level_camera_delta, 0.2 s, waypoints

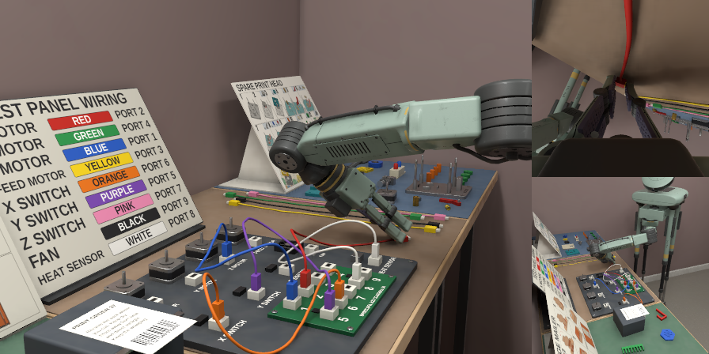R 237 324 1026, 77 63 10, -37 31 88, 15. Base. Camera 1199, 0 22 98, 100 0 0

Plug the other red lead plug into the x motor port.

R502482500498500519492 B500500500
